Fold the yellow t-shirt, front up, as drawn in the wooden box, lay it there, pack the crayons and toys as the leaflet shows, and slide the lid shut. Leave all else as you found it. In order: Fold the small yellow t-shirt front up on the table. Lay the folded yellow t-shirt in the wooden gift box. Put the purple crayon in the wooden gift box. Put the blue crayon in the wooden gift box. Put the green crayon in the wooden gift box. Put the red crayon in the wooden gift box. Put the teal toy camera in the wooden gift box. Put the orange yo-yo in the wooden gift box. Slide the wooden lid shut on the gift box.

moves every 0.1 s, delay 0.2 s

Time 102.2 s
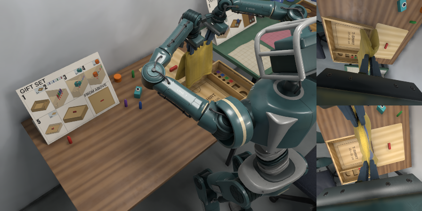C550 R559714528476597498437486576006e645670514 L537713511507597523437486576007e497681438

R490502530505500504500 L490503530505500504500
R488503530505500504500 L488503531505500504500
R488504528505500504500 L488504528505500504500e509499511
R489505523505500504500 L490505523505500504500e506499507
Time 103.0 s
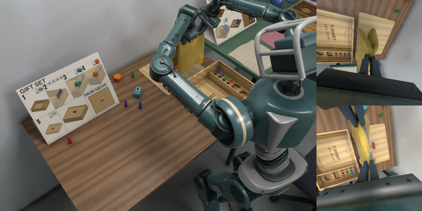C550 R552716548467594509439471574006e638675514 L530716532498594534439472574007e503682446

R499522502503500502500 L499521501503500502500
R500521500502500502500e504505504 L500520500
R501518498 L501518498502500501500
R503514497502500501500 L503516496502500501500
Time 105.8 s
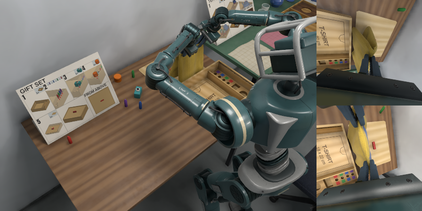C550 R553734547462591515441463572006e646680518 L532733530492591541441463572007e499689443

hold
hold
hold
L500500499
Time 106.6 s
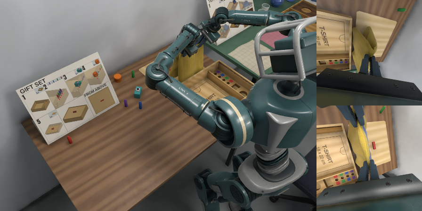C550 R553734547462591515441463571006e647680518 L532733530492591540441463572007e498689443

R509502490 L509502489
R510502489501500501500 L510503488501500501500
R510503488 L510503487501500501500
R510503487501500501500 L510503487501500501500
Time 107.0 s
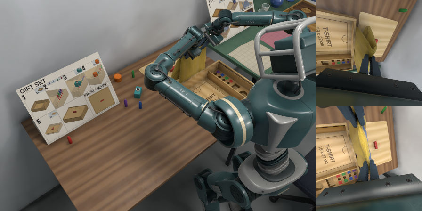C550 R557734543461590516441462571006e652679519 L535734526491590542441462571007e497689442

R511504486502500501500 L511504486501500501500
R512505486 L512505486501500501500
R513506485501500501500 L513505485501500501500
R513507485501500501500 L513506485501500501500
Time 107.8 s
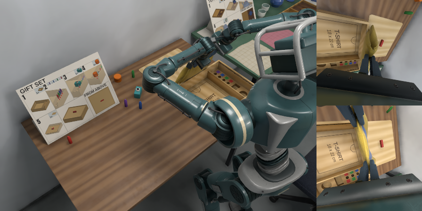C550 R567739530458589520442457570006e664676518 L545738514488589545442457570007e496690439

R512511486501500501500 L512511486
R511512487501500501500 L512511486501500501500
R510512488501500501500 L511512487
R510513488 L510512488
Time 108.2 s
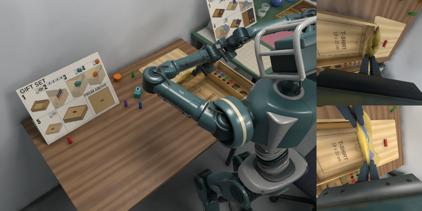C550 R572743524457587521443455569006e669677518 L550743508487588546443455569007e496691440

R509513489501500500500 L509512489
R509513490 L509512490501500500500
R508512491501500501500 L508512491
R507512492 L507512491
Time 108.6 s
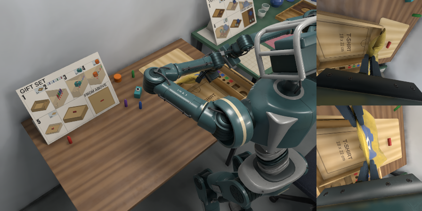C550 R575748520456587522443454568006e671679519 L554747503486587547443454568007e496692441

R506511492 L507511492500501501500
R505510493 L506510493
R505509494501500501500e501502500 L505509494
R504508495 L504508495501500500500
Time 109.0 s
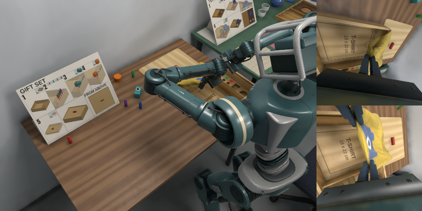C550 R579753516455586523444453568006e673682519 L557753499486586548444453568007e497696443

R503505497 L502505497
L501502499
hold
hold
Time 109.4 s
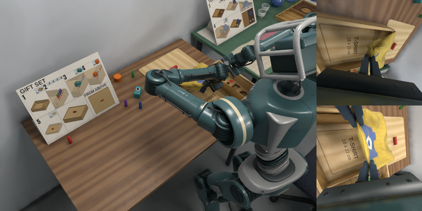C550 R580756514454586524444452568006e673682519 L559756498486586549444452568007e498697443

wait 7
R502501498 L502501498
R505503496 L505503496e502498503
R507505495 L507505494
R508505494 L508505493499500500500
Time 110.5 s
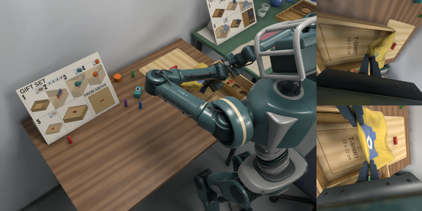C550 R581756514455586524444452568006e674683519 L559756497486586549444452568007e498697444

R508506493499500499500 L508506492
R508507492 L509506492
R509508492 L509507492
R510508492 L510508492500499499500
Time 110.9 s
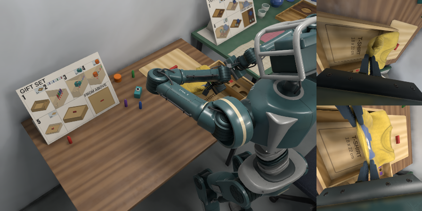C550 R583758511455586523444453568006e675684519 L562758495486586548444453568007e500698446

R510509491 L510509491499500499500
R509510490 L509510490
R509511490499500499500 L509511490499500499500
R509511490 L509511490
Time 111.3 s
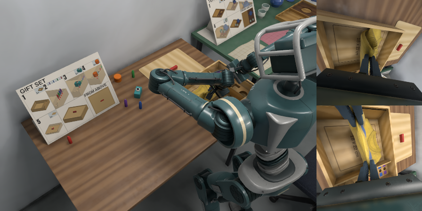C550 R588762507455587523444453568006e678687519 L567762491486587548444454568007e502701449

R509512490498500498500 L509511490499500499500
R509512490e501504501 L509512489498500499500
R509513490498500498500 L509513490498500498500
R508513491 L508513491498500498500
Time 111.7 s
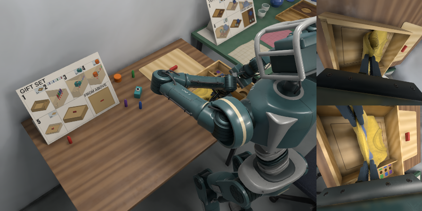C550 R591767504457588521443455569006e679690520 L570766487487587547443455569007e504704450

R507513491498500499500 L507513491498500498500
R506512492498500499500 L506512492498500499500
R505512493498500498500 L505512493498500499500
R505512494498500498500 L504511493498500498500
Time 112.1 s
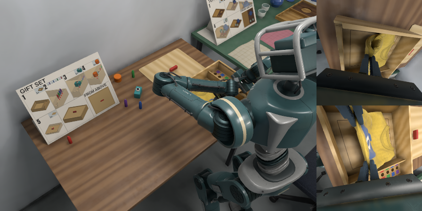C550 R595772499459589519442458570006e679693520 L573772483490589544442459570007e506709452

R504511495498500498500 L504511494498500498500
R503510495 L503510495498500498500
R502510495498500499500 L503509496
R501508496 L502508496499500499500e500503500
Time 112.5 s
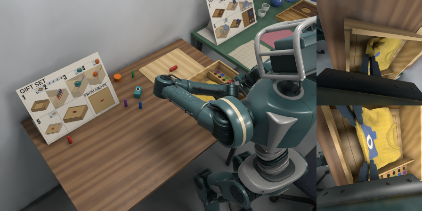C550 R596777497461591516441462571006e678696520 L575776480491591542441462571007e507712452

R501504498499500499500 Le501500501
L500501500
R500500501
hold
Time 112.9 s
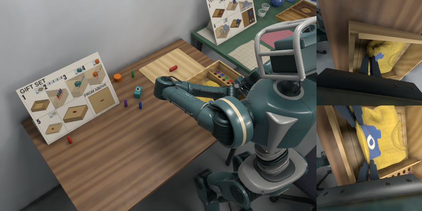C550 R597780495462591515441464572006e678698521 L576779479493591540440464572007e507714452

hold
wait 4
R500502499 L501502499
R501504498 L501505498
R501507498 L501507498
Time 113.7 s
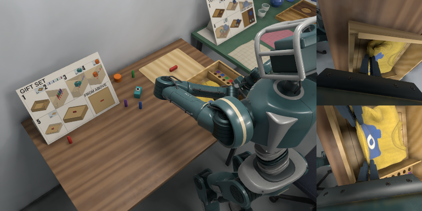C550 R597780496462591515441464572006e677698521 L576780479493591540440464572007e507714452

R501508498e498504501 L501507498
R501508497e497504501 L501508497
R502507497e498504501 L501508497
R502507497 L501507497
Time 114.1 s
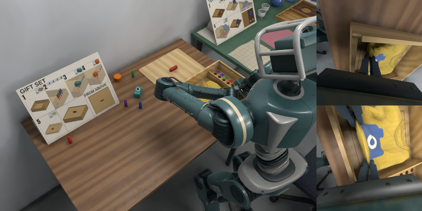C550 R597783495462591515441464572006e677699521 L576782478493591540440463572007e507715452

R501505498 L501505498
R500504499
hold
R500500500
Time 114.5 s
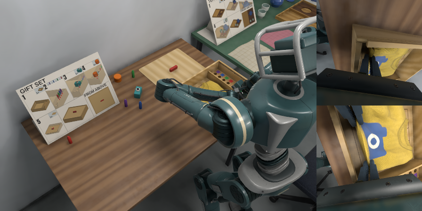C550 R598785494462591515441464572006e676702521 L577785477493591540441463572007e508718452

hold
R500499500500499500509 L500500500499500500508
R499499501 L499500501
R498499503500500500515 L498499503500500500513
R497499503 L498498503
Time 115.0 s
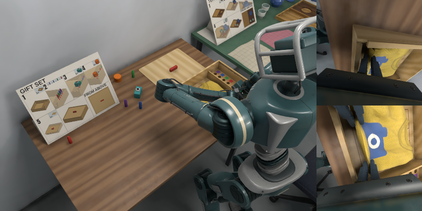C550 R598785494462591514440464572013e676701521 L577785477493592540441464572014e508718452

R498498503500500500503 L499499502500500500504
R499497502 L498497502
R501495501 L499495500
R503491499 L500491497
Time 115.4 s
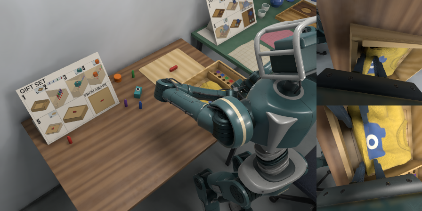C550 R597785495462591514440464572026e676701521 L576784478493592540440464572026e507717451

R505486498 L501487494
R508482497 L501481492
R509478496500500500503 L501477490
R510475496e514481495 L502475489e500485503
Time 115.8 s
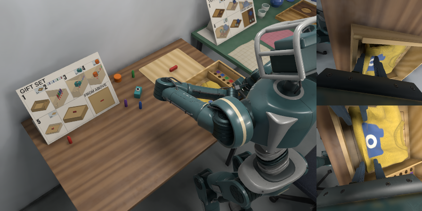C550 R599780495462591514440464572026e678698520 L576780477492591540440464572026e507715451

R510473497500500499505e512479494 L501474489499500499506
R505470501497498496500e509470494 L496470493496498496500
R498468505494495492504 L489468498492494492507
R491467512496492489500 L479468502490490492500
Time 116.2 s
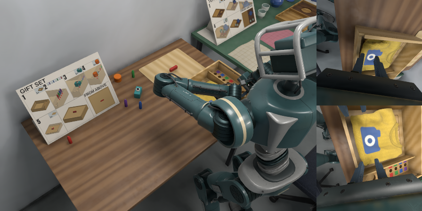C550 R603770493463592514440465571031e684691518 L576769472493592539440465572032e506710452

R488470515498490488504 L472471503489487494504
R487475517499488488500 L468476502488486495500
R488481515499488488500 L469482501488487495500
R493489509499492492500 L480490500492491497500
